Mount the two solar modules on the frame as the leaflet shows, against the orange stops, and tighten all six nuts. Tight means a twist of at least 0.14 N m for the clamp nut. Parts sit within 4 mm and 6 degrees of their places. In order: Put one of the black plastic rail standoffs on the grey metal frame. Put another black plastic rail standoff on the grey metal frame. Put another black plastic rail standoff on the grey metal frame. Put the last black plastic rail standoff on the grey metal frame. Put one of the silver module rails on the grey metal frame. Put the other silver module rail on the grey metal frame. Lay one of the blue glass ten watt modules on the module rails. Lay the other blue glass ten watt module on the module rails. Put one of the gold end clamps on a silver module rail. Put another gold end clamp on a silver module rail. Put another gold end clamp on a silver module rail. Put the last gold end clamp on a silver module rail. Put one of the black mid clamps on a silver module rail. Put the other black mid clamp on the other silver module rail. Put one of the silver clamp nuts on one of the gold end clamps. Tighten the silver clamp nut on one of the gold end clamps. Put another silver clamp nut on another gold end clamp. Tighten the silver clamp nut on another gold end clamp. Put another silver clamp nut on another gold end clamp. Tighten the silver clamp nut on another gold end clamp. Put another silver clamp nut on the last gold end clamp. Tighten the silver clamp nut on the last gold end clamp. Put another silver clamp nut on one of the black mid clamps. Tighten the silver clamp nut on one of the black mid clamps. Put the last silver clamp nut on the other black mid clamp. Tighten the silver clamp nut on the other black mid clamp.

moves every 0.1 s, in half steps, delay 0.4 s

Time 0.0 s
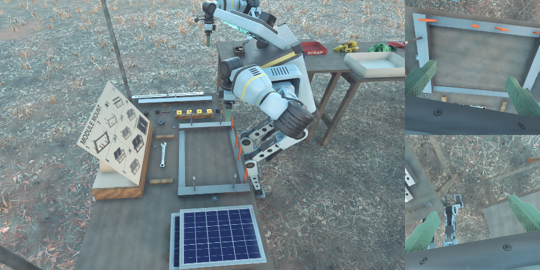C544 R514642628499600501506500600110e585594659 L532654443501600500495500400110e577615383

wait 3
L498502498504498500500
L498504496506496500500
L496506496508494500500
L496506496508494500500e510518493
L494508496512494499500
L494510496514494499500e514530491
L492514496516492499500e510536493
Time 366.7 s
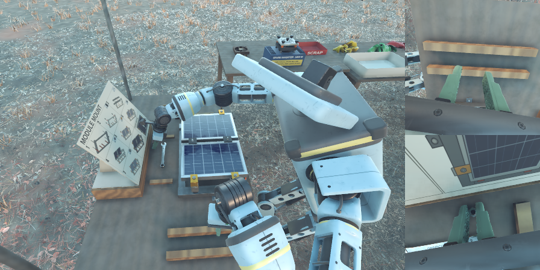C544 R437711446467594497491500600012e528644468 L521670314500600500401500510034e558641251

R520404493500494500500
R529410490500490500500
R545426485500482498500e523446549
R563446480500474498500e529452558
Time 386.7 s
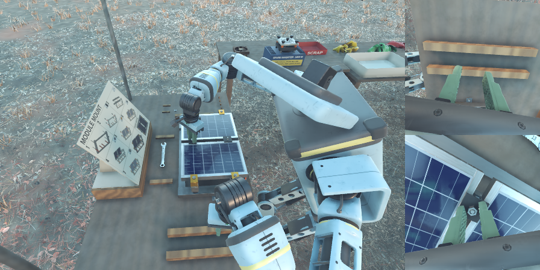C544 R490683430499600500423499564021e537619490 L521670314500600500401500510034e558640251

R500500500500386500500
R500500500500386500500
R500500500500388500500e500506502
R500498500500388500500
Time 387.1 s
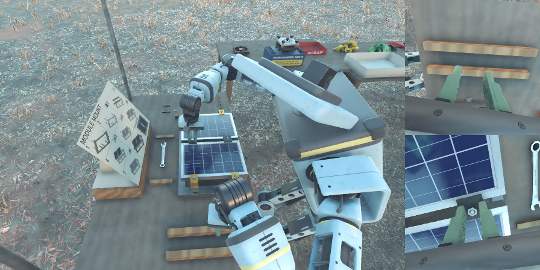C544 R490684430499600500401499487021e537621491 L521670314500600500401500510034e558640251

R500500500500388500500e500502500
R500502500500388500500
R500500500500386500500
R500500500500402500486
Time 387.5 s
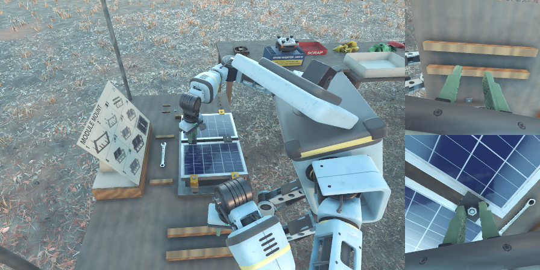C544 R490683430499600500443499418021e537623491 L521670314500600500401500510034e558640251

R500498500500480500500e500496500
R500500500500564500500
R500500500500604500500
R500500500500612500500e500492498
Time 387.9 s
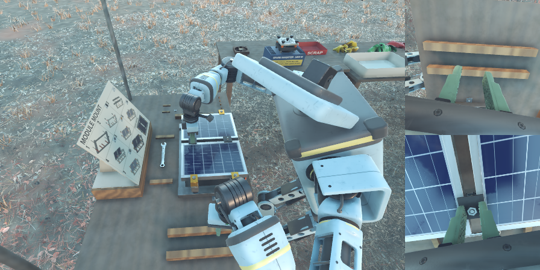C544 R490683430499600500522500403020e537625491 L521670314500600500401500510034e559640251

R500500498500614500500
R500500498500614500500e500486496
R500500498500612500500
R500500498500612500500
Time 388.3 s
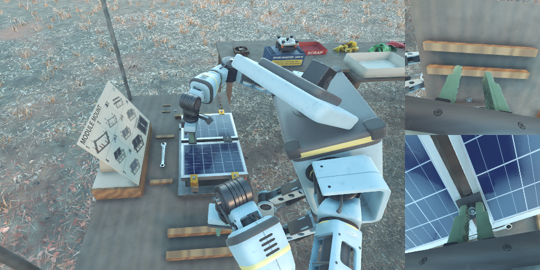C544 R490683430499600500479500402012e537624491 L521670314500600500401500510034e558641251

R500500498500614500500e500492498
R500500498500612500500
R500500498500612500500e500488498
R500500498500614500500
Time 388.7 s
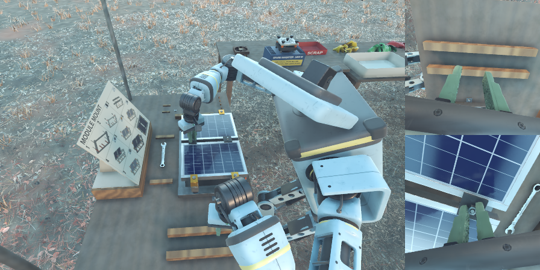C544 R490683430499600500413499450012e537622491 L521670314500600500401500510034e558640251

R500500498500614500500
R500500498500612500500e502486496
R500500498500612500500
R498500498500612500500
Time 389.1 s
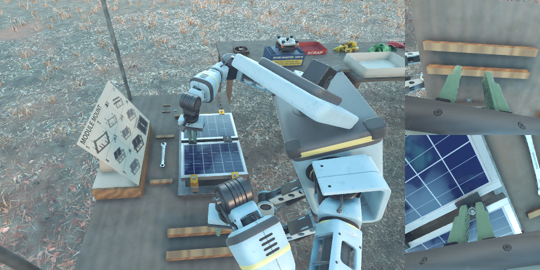C544 R490683430499600500405499531012e537620491 L521670314500600500401500510034e558640251

R498500500500614500500e502488498
R498500500500614502500
R498500500500612502500
R498500500500612500500e502486496
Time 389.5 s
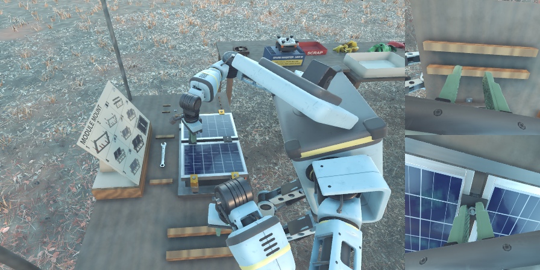C544 R490683430499600500459500591012e537618490 L521670314500600500401500510034e558640251

R498500500500614500500
R498500500500614500500e502480492
R498500500500612500500
R498500500500614502500
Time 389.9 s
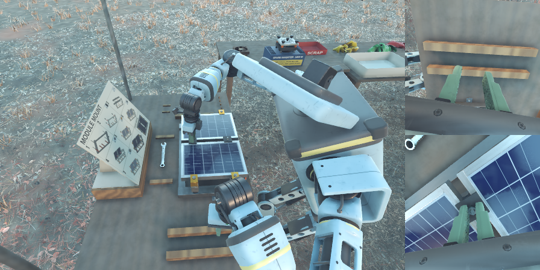C544 R490684430499600500540500592012e537616490 L521670314500600500401500510034e558640251

R498500500502614502500e502486494
R498500500500606500500
R498500500500566500500
R500500500500524500500
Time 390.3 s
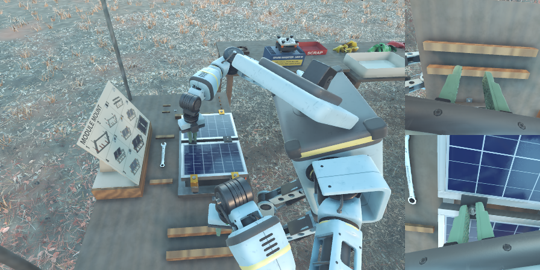C544 R490684430500600500595500532012e538612488 L521670314500600500401500510034e558640251

hold
hold
R500500500500454500510e500500500
R500500500500406500509
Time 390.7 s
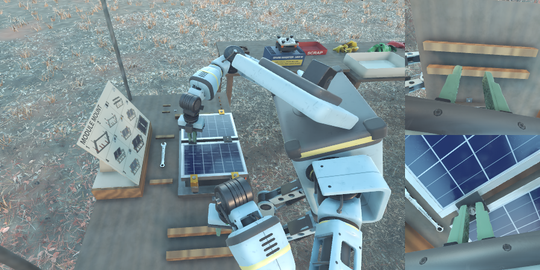C544 R490684430500600500596500472012e538610487 L521670314500600500401500510034e558640251

R500500500500386500500
R500502500500388500500e498516506
R500500500500388500500
R500500500500388500500e498512504
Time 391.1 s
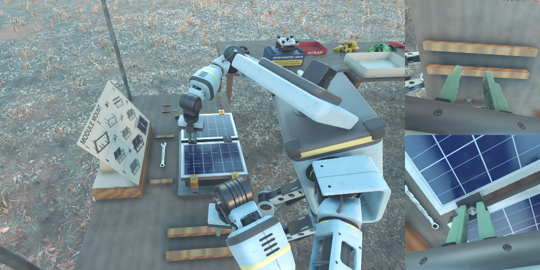C544 R490683430499600500600501493021e538610487 L521670314500600500401500510034e558640251

R500500500500388500500
R500500500500386500500
R500502500500386498500e498514502
R500500500500388500500
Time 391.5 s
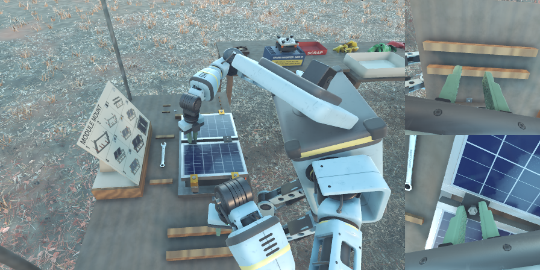C544 R490684430499600500572501569021e538614489 L521670314500600500401500510034e558640251

R500498500500388500500e500508504
R500498500500386500500
R500500500500388500500e498508500
R500504500502388500500
